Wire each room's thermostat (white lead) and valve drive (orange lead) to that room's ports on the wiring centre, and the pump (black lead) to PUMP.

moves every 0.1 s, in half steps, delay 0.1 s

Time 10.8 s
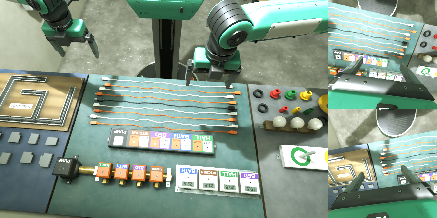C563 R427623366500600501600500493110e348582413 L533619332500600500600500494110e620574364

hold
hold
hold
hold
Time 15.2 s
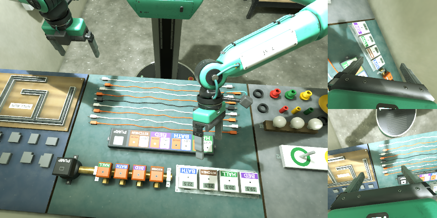C563 R427623366500600501600500493110e348582413 L537636288513574434440453435110e611566360

L564518548524456481500e471484491
L554510547523460483500e475488492
L545504542520466483500e480490493
L537500537516472485500e480492493
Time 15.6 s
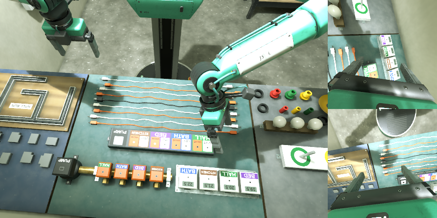C563 R427623366500600501600500493110e348582413 L550640298543581459461475411110e605562359

L528498532512480489500e483490496
L522496524509486492500e487494497
L515496516505490494500
L506498508503494497500
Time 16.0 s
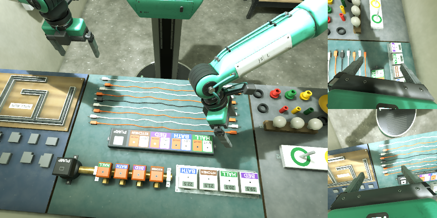C563 R427623366500600501600500493110e348582413 L555640303552580470470484406110e603561358

hold
L502498501
hold
hold
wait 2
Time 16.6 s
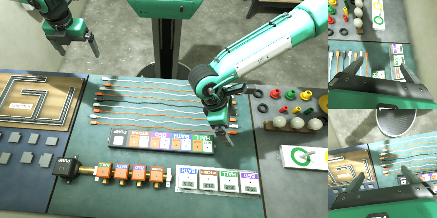C563 R427623366500600501600500493110e348582413 L555640303553580471472485405110e603561358

L502496504
hold
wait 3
R505500504501500498500
R512500505504500495500
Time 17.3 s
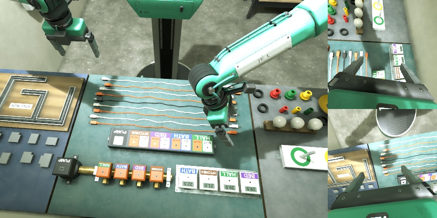C563 R427623366500600501600500493110e348582413 L555640303553580471472485405110e603560358

R522504508507502492500
R532506512509504487500e506496490
R542508515513504482500e506492490
R552506519517506478500e510490485
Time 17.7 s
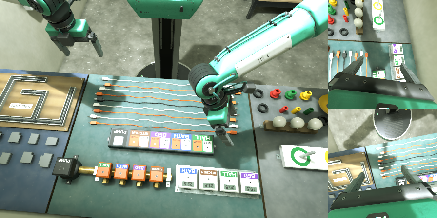C563 R432624368507600506599493491110e349581411 L555640303553580471472485405110e603560358

R562506520522510474500e510498479
R571502522526514470500e514492478
R578500523530516468500e513492476
R585492524535522466500e514494475
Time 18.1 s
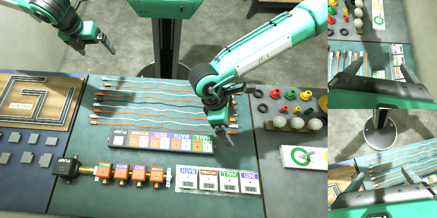C563 R443626371524595519596479483110e351580408 L555640303553580471472484405110e603560358

R589484519539528465500e519494472
R593478512543534463500e518492473
R596472499547540464500e522486469
R594470484550546467500e523486467
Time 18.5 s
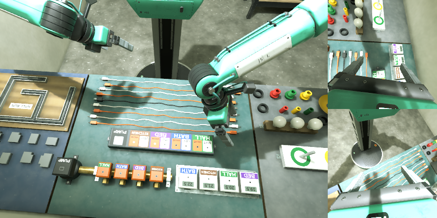C563 R462623375552577536583464457110e354578403 L555640303553580471472485405110e603561358

R588470466556554469500e522492469
R583472445558562473500e525490469
R574482424561568479500e525488469
R561496405557570483500e529486467
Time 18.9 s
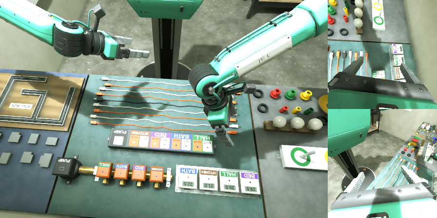C563 R480617368580548535551474418110e358575396 L555640303553580471472484405110e603560358

R545510396535566488500e525494471
R534516394511564491500e521502476
R527504380515570492500e522500474
R516490366535580490500
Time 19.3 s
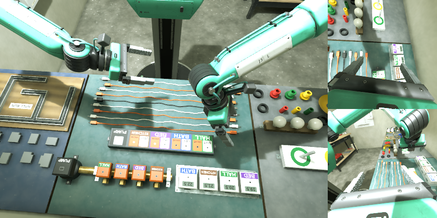C563 R492619343595532498499497400110e364573389 L555640303553580471472485405110e603560358

R500492357549586487500
R480502361552588486500
R464514373552588486500
R450524387550588488500e535484472
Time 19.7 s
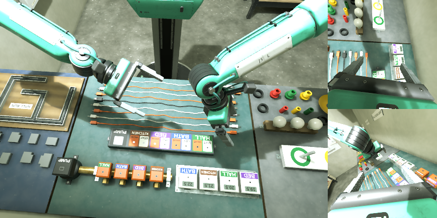C563 R490619314582533454444532424110e371569384 L555640303553580471472485405110e603560358

R438534406549586490500e535490472
R428542424546586493500e534488474
R424546444544584496500e532488475
R420546464541580496500e534488476
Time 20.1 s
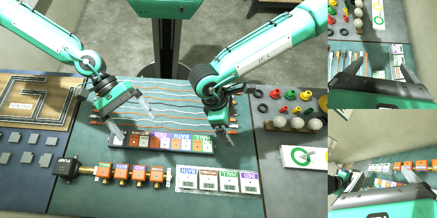C563 R479626296552548429419553477110e375567380 L555640303553580471472484405110e603560358

R421544484538578499500
R422540501536574502500
R429536518530570505500
R433530529527566508500
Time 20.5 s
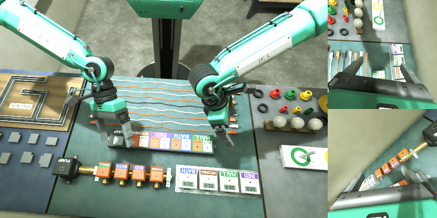C563 R460637292507570429426551544110e383564375 L555640303553580471472484405110e603560358

R439522537526560510500
R446514541523554510500
R455508543521550510500e527488487
R462504544518544510500
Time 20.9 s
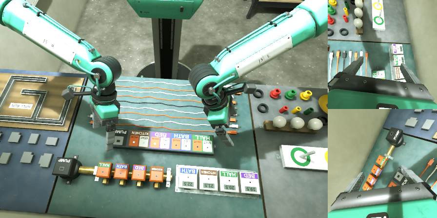C563 R448642299475581447450536579110e388562373 L555640303553580471472485405110e603560358

R467500541515538510500
R474498539512530511500
R480496533511526509500
R485496527509520508500
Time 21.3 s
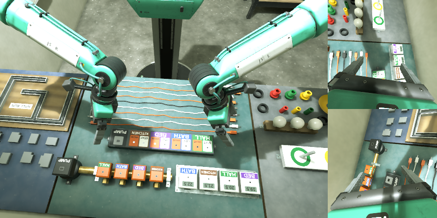C563 R442642307458583465470524592110e391560371 L555640303553580471472485405110e603560358

R490496521508514507500
R493496515503508505500
R496496507500504503500
hold
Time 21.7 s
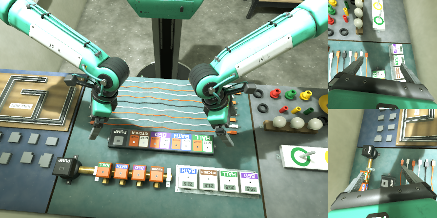C563 R440642310452583472478519596110e393560371 L555640303553580471472485405110e603560358

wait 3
R500498503
R499496504
hold
hold
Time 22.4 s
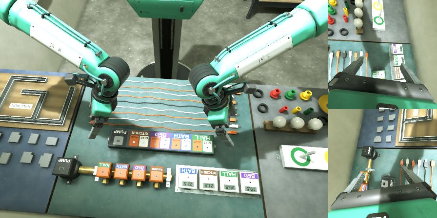C563 R439641311451583472478519596110e393560371 L555640303553580471472484405110e603560358

R499500504500500500460 L502500504500500500460
R494510516502504501460 L508512512501498498460
R486522528505508504460 L514526523504494495460
R481536537508516509460 L521542531507490492460
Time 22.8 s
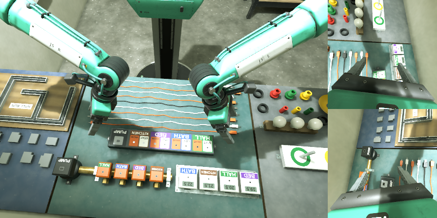C563 R439642312450583473479519596078e392560371 L556641304553580472472485405083e604561358

R479546540512520513460 L522552532508486491460
R480552538515524516500 L521556531509482489476
R483556535515524516500e534532474 L518558529511482488500
R484564534514524515500 L516564527511482488500
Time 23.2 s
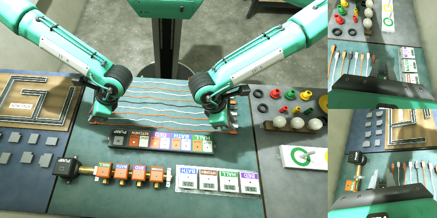C563 R435652319441580487491509599020e395565367 L560651310560577482481492402020e602566356

R485570532512522513500 L516572524509484489500e473544479
R490566523508516509500 L513568519507488492500
R493556515505508507500 L507556514503494497500
R496542510 L502542510
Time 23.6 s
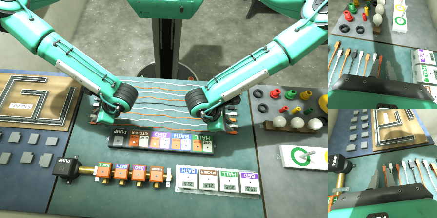C563 R432667325432574505507500600020e402576362 L564667315568573494492500400020e597577351

R499526507 L500526506500500500500
R500512503 L500514503
R499506502
hold
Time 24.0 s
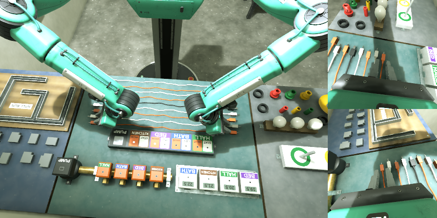C563 R431673326432573505507499600020e402579361 L564673316568573495492500400020e596580351

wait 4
L499498502
hold
hold
hold
R493504499 L508504499
R484512500 L520512496
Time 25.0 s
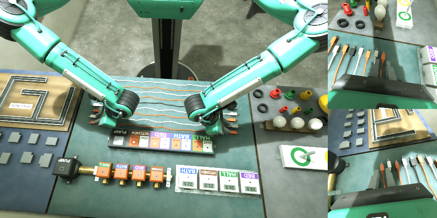C563 R431673326432573505507500600020e402579361 L564673316568573495492500400020e596580351

R476526500 L529524494
R473534500 L531530495
R477534502e494518500 L525528498
R487524502498500499500e503512497 L516520500e507524501
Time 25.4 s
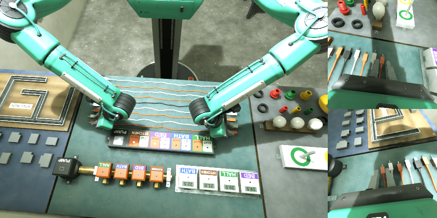C563 R427678326432573505507499600020e400582362 L569678314568573495492500400020e599583351

R495514503 L510512501e511528502
R497506503 L506508502e507526501
R499502502 L502502501e504514501
hold
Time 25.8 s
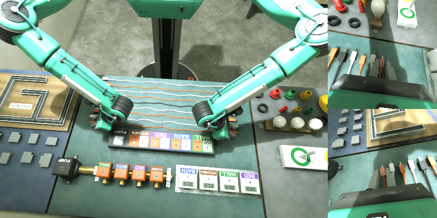C563 R425682326432573505507500600020e400584362 L572681314568573495492500400020e602587352

hold
R499500502500500500480 L499496502500498500480
hold
hold
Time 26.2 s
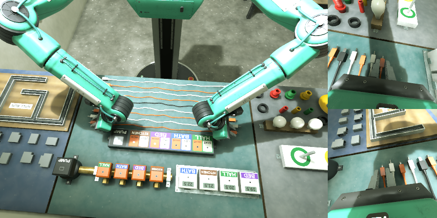C563 R425682326432573505507500600012e400584362 L572681314568573495493500400012e602587352

hold
R499498502
R502490501 L497488503
R504476501 L495474503
R509452502498504496500 L490450502497496503500
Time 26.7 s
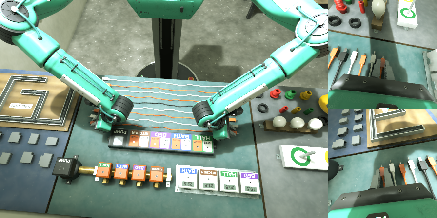C563 R425681326432573505507500600012e400584362 L571680314568573495493500400012e602587352

R513434501498508493500 L486432501496490507500
R515422495496514486500 L480420499493482515500
R516422490496518480500e477462517 L477420496491476519500e519464514
R516428485496520478500e477466517 L475426492492472522500e515468513
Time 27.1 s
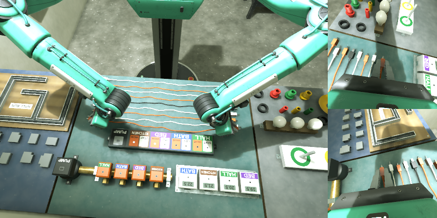C563 R428667325438578508515501599012e396577364 L568666313562578498503496400012e605581354

R514436481496522478500e481476515 L475434492490470523500e516476512
R514442478496522478500 L474442490492470525500e515486510
R517444475496520478500 L471442491493470523500e509484508
R518444470497518479500 L469440489493472523500
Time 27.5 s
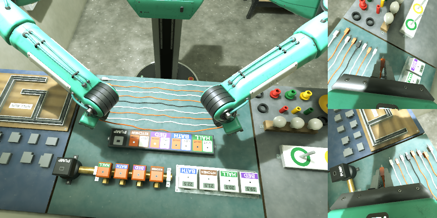C563 R432653319456588514532500595012e391570369 L562651311546589506528492404012e610574358

R516442469498518477500 L465436488492472525500
R518442470497518476500 L467438490493472526500
R518438468497516476500 L464434490493472526500
R520434465497514476500 L464432490492474527500
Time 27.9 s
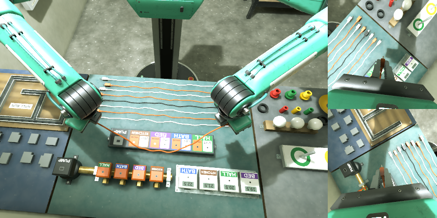C563 R435640312473595518543495590012e389568370 L554638308527596509548494413012e613571360

R523432464495514475500e506488500 L461428490489476528500e505480510
R524428463494512473500e507486501 L458426490489476528500e505478510
R526426461492508469500e506490500 L451424489488478529500e502482507
R527428457491506468500 L442432487487482531500
